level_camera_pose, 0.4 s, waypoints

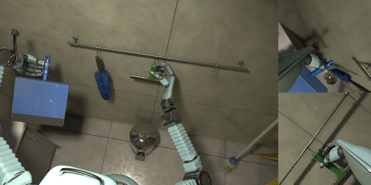R 90 936 544, -84 -6 53, 54 -3 84, 18, tips 16 71 127, 25 105 128, 6 106 127, -11 105 122, -28 107 106. L -397 876 531, 87 49 7, 48 -80 -35, 15, tips 15 -74 125, 24 -105 127, 7 -107 128, -11 -111 124, -28 -126 106. Camera 2118, 2 91 41, 100 -2 0
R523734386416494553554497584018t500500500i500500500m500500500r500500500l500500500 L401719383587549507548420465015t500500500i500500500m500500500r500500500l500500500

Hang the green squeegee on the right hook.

R523734386416494553554497584001t501515496i499492497m500496499r500497500l500497500 L401719382587549507548419466000t503489497i499508498m500506498r500506498l499499500
